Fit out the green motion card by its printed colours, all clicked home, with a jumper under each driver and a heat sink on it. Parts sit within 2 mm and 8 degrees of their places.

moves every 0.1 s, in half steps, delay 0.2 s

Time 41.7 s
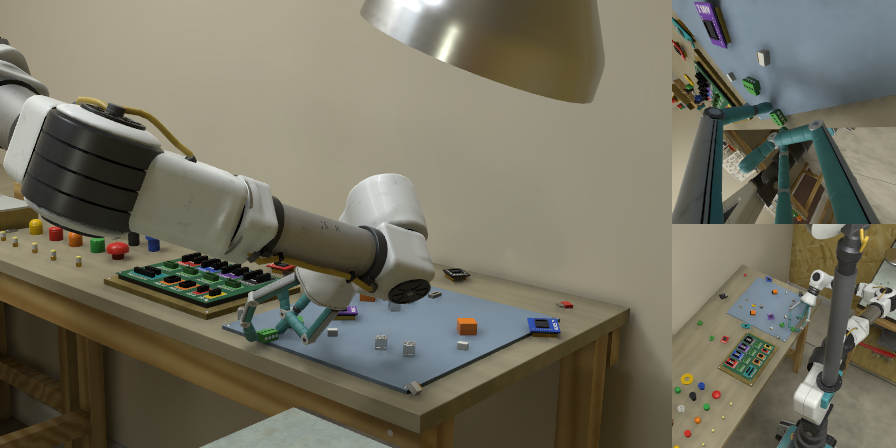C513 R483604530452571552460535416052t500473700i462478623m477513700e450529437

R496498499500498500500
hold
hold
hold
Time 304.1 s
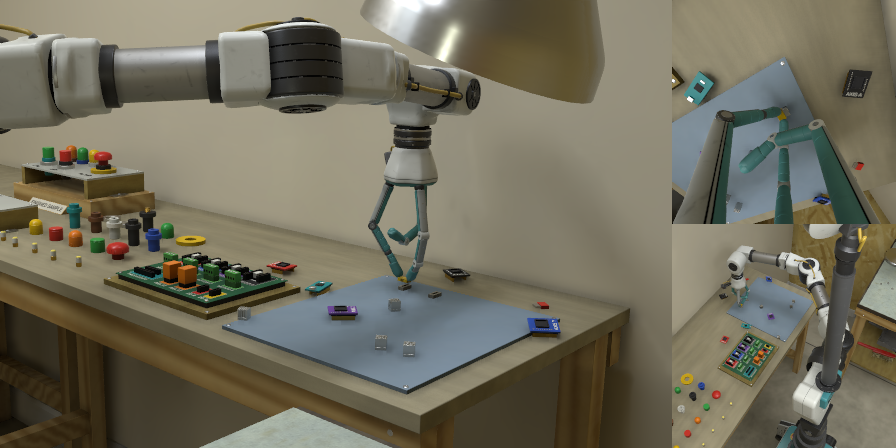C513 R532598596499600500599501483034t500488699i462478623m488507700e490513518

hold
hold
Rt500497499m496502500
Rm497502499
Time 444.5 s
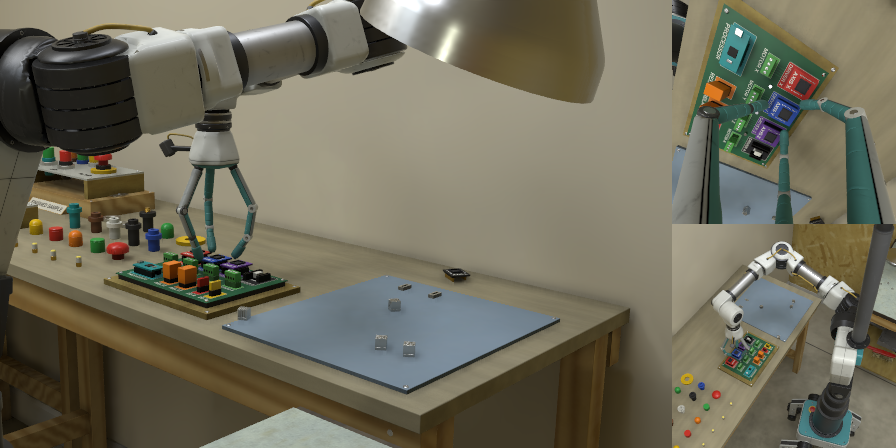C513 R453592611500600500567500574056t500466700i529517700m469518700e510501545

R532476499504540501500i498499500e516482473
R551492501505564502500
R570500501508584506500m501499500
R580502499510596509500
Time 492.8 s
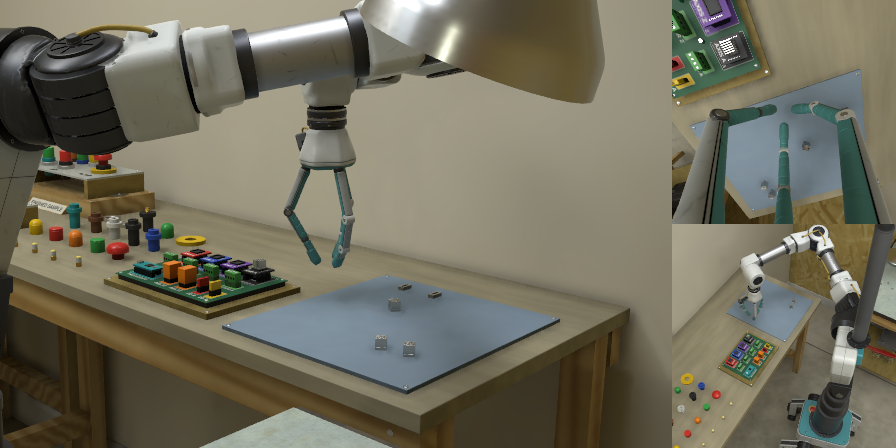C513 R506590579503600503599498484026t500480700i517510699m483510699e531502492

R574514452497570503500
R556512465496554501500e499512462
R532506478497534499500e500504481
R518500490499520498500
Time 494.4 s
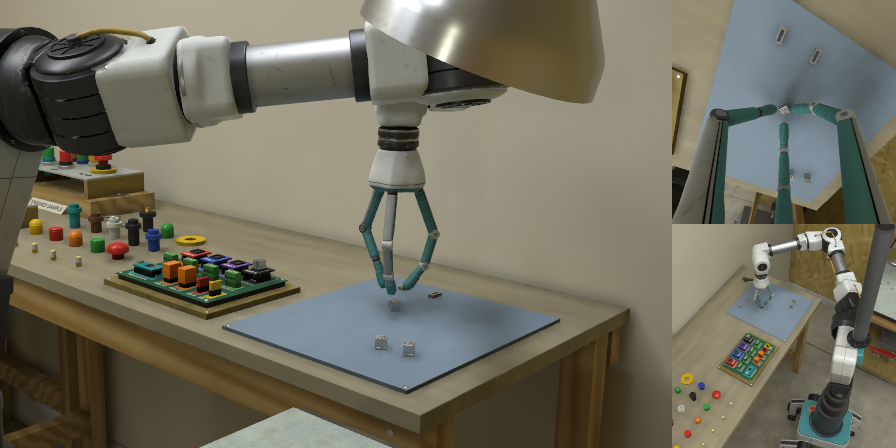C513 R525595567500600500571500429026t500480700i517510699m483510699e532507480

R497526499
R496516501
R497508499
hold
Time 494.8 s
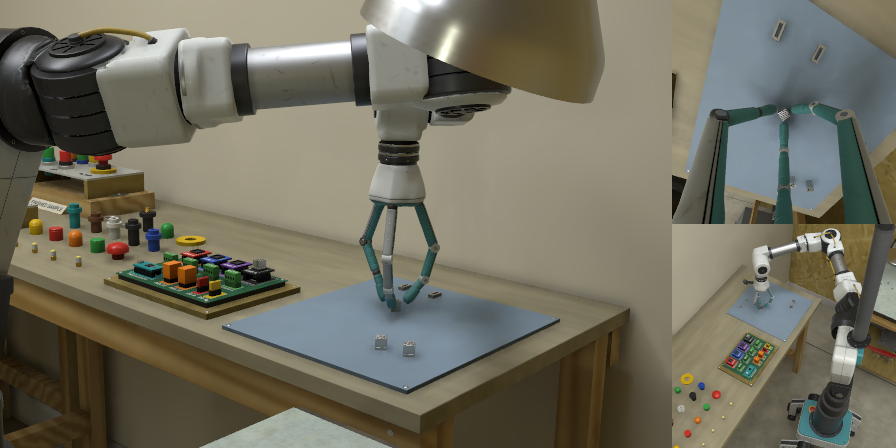C513 R526601567500600500570500429026t500480700i517510699m483510699e532509480

R497498499
hold
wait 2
R495496498
R493496498
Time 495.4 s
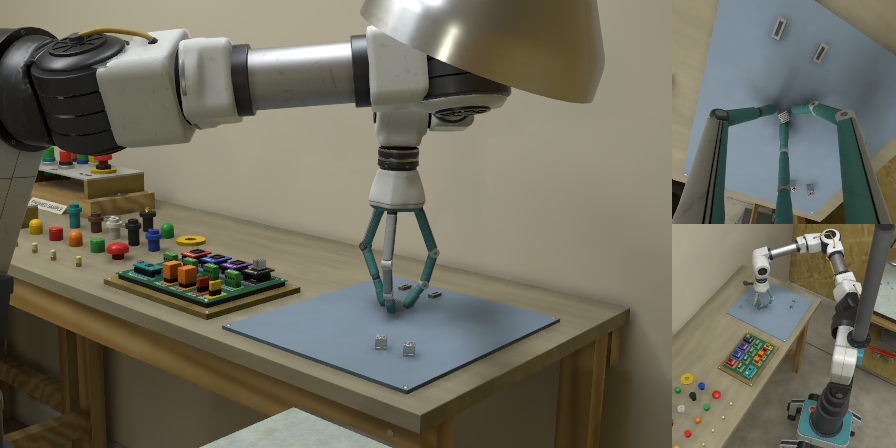C513 R526602567500600500570500429026t500480700i517510699m483510699e532509480

R493496498
R493496498
hold
hold
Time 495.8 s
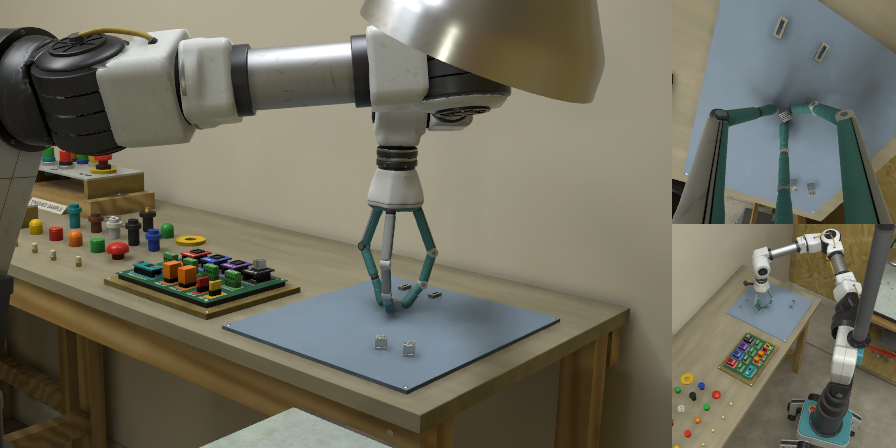C513 R525601567500600500570500429026t500480700i517510699m483510699e532509480

R497498499
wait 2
Rt500506500i496498500m504497500
Ri492496500
Rt500506500i496498500m504498500
Rt500504500i496498500m505498500
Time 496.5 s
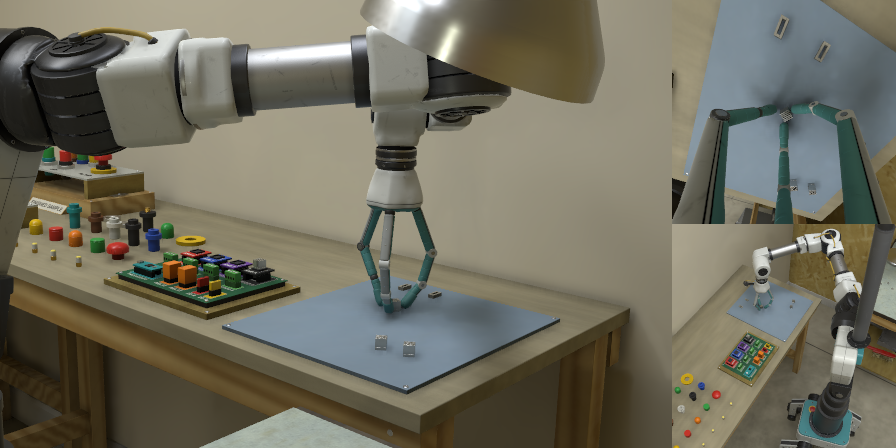C513 R525601567500600500570500429020t500484700i515509699m485508700e532509480

Rt500504498i496498498m505498498
Rt500506497i493496497m508495497
Rt500504498i495497498m505496497
Rt500503499m505496498
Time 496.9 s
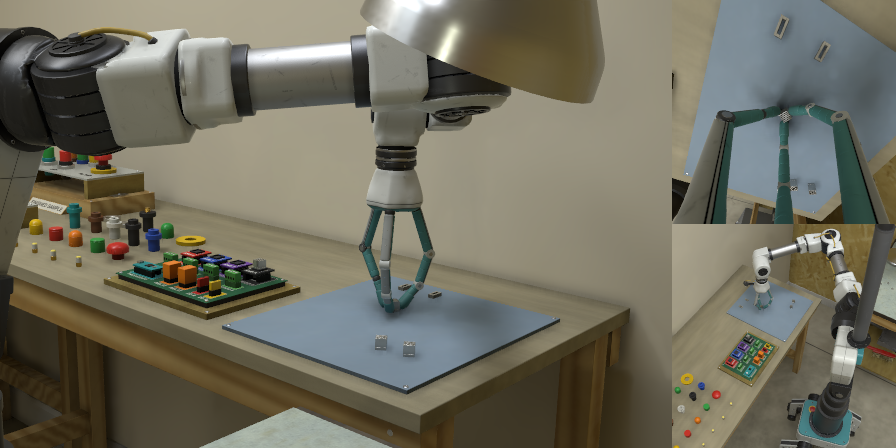C513 R525601567500600500570500429015t500487699i512507699m487508700e532509480

hold
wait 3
R497496499
R497492499i494499498
R497484499
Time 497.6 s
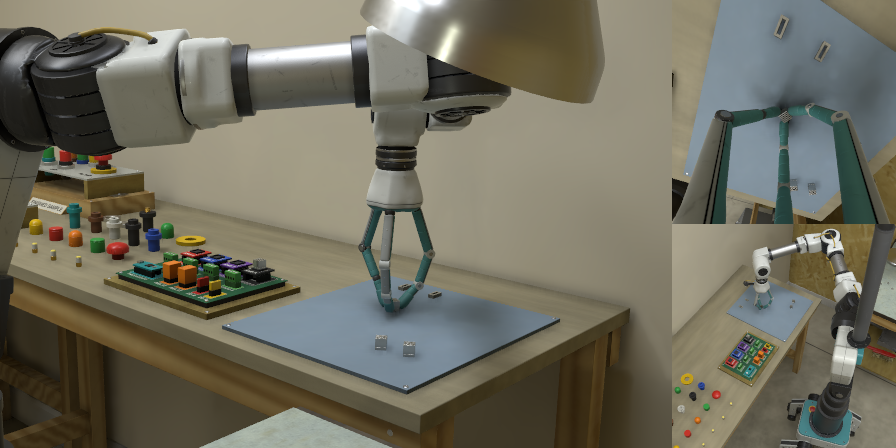C513 R525601567500600500570500429015t500487699i512507699m487507699e532509480

R497472499
R497466499
R496464499
R496470499
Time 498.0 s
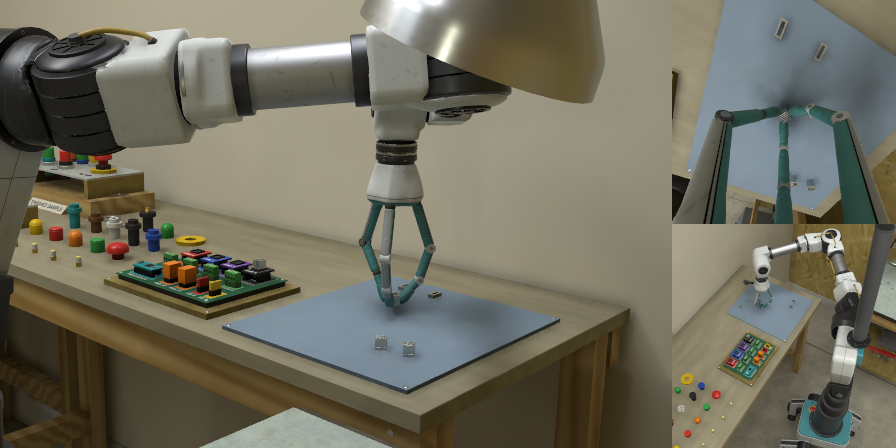C513 R525598567500600500570500429015t500487699i511507699m487507699e532508479

R496478501
Ri496498499m506497498
R497494499
hold
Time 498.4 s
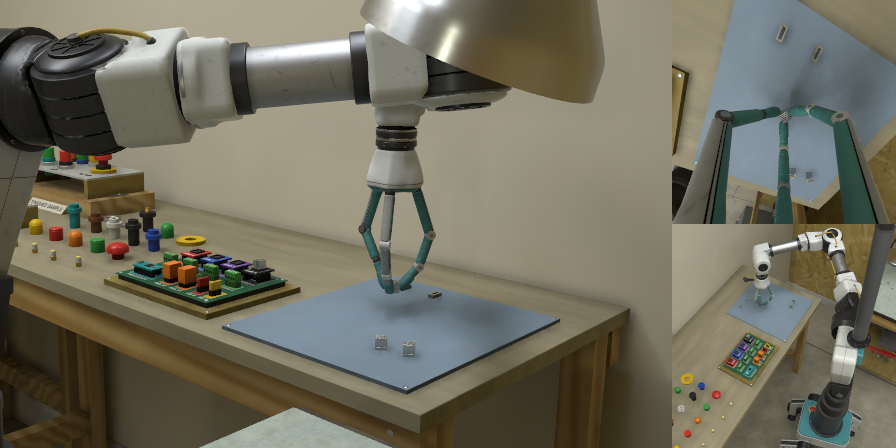C513 R525594567500600500570500429015t500487699i512507699m487507699e532507479

hold
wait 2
R492496503500498500500
R482494509500496500500
R457486522500490500500e497486529
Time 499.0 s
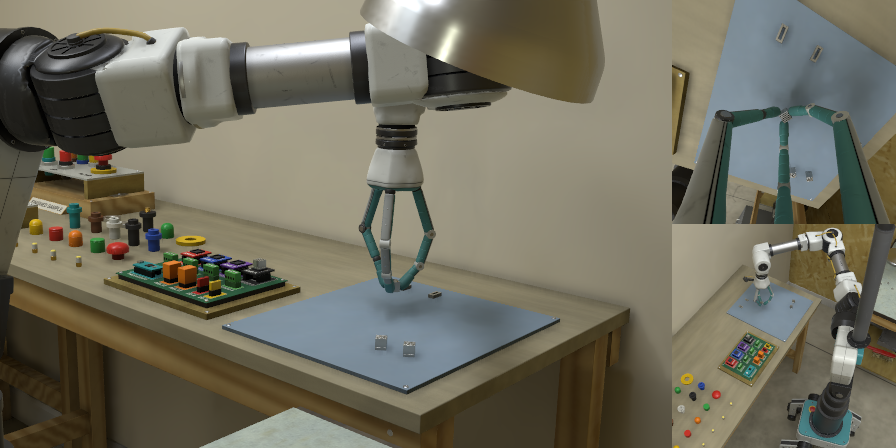C513 R524594567500600500570500429015t500487699i512507699m487507699e532507479

R430480537500482500500e498476547
R400472554500474500500e494466572
R379468566500470500500
R367464573500466500500
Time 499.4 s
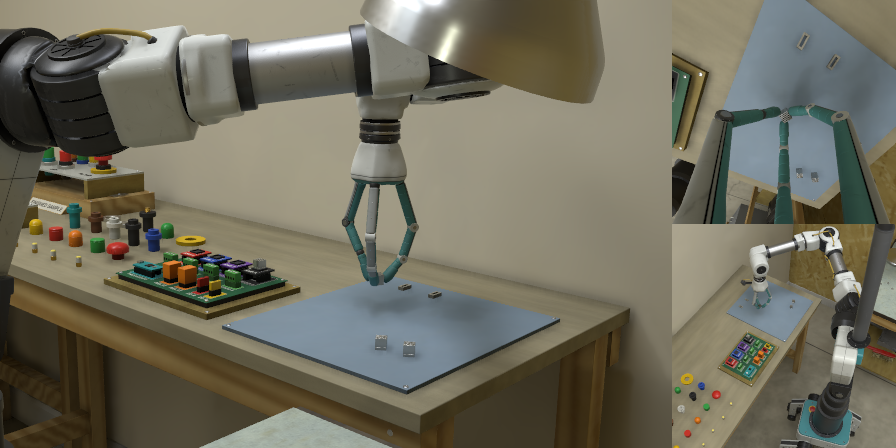C513 R514591573500600500577500436015t500487699i512507699m487507699e532503487

R361464575500466500500
R361466575501466502500e467466616
R363472574501466502500
R370478571501466502500
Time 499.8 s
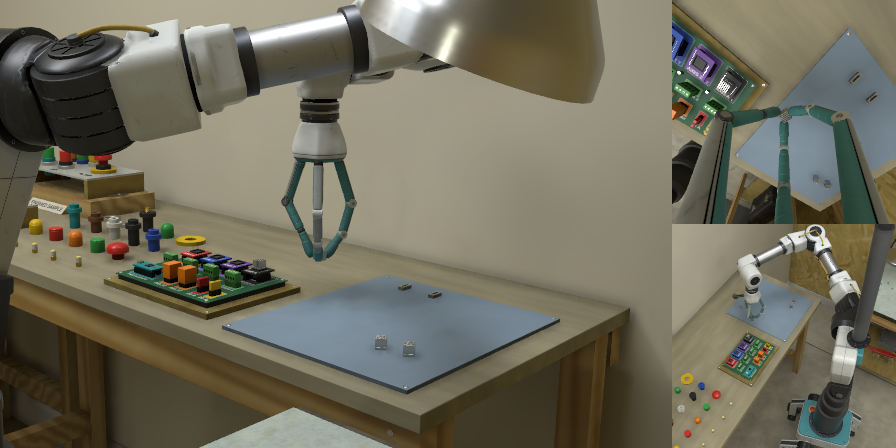C513 R490585586500600500588499453015t500487699i512507699m487507699e527497508

R378486564500468500500
R400506552500474500500
R423522540501482502500
R451540524501488502500e481514543
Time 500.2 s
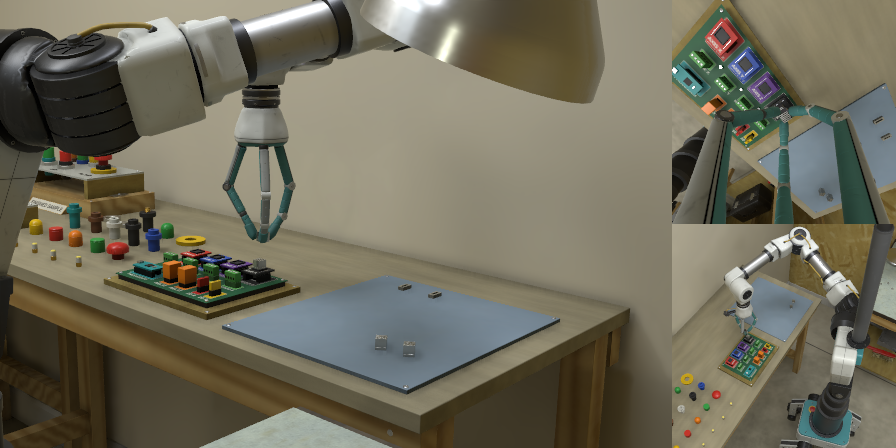C513 R469583599501600499596499471015t500487699i512507699m487507699e519493528

R473546514e488516526
R489538504e498516511
R496524499i494498498m507496497e503518503
R497510499
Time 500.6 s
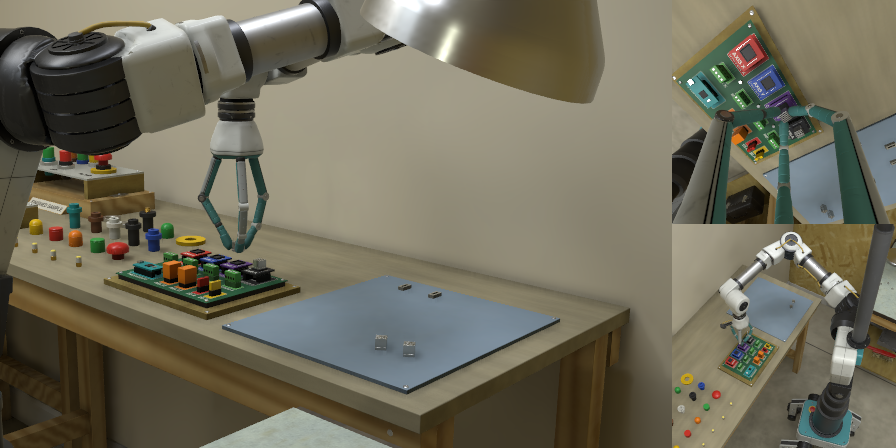C513 R463591602500600499597500477015t500487699i512507699m487507699e516496535

hold
hold
hold
hold
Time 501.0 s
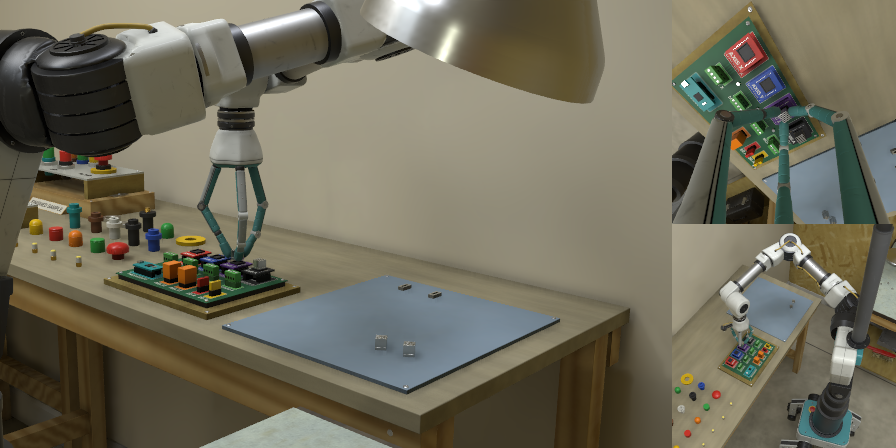C513 R463592602500600500597500476014t500487699i512507699m487507699e516497535

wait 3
R497498499502500499500
R497500499
R497502499
R497504499
R497504499
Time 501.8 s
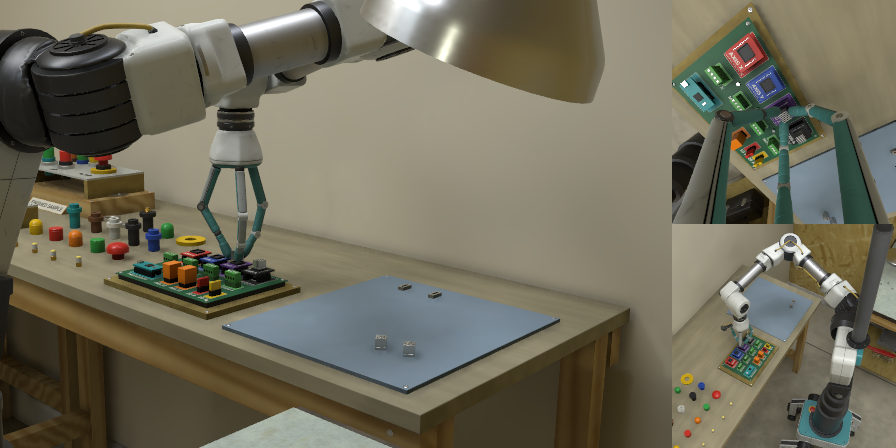C513 R463593602500600500597500477014t500487699i512507699m487507699e516497535

hold
hold
hold
hold
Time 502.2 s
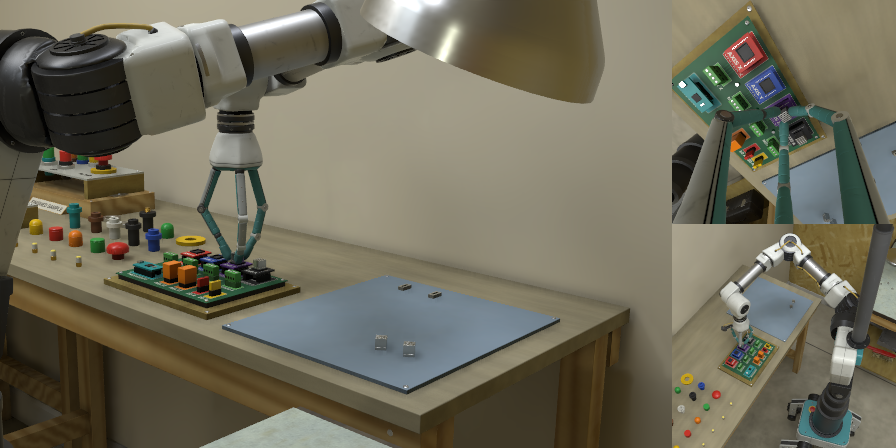C513 R463593602500600500597500476014t500487699i512507699m487507699e516497535

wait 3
Rt500501500i497499499m503498499
Rt500499500i500500501m500500501
Ri501501500m499500500
Rt500498500i501501500m499501500
Rt500498500i502501499m498501499
Rt500497500i503501500
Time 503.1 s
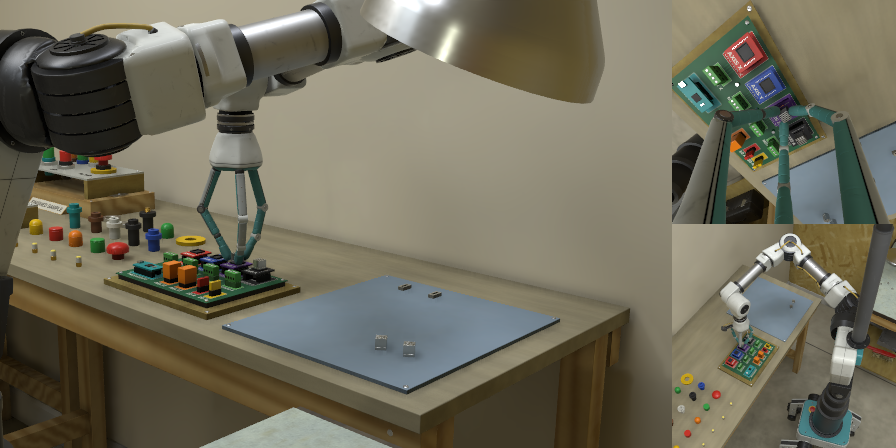C513 R463593602500600500597500476017t500486699i513508699m486508700e516497535

Rt500496500i503501500
hold
hold
Rm499501500
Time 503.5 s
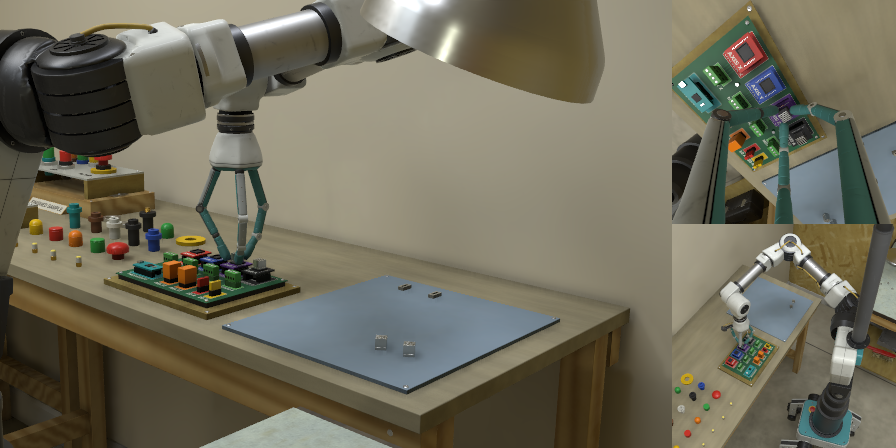C513 R463593602500600500597500476023t500482699i516509699m484509699e516497535

Ri501500500
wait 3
R497486499
R499476498
R508466497498502494500
R516468497495504487500
